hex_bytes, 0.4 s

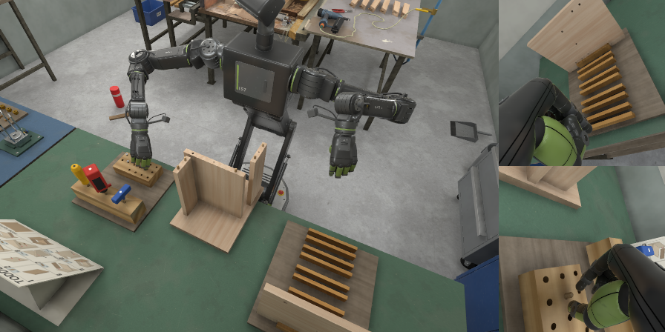R -377 892 721, -24 96 -10, 37 0 -93, 6, tips 15 32 125, 15 62 126, 6 44 74, -10 40 66, -22 39 59. L 305 688 552, 10 99 -2, 17 0 99, 0, tips 21 -44 81, 18 -47 124, 6 -43 74, -9 -40 66, -22 -39 60. Base. Camera 1778, 4 77 64, 100 -6 0

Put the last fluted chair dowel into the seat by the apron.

8217FF888800800800EF5800800800800800800800800800800800800800800800800800800800800800FFF800800800800800800800800800800800800800800800800800800
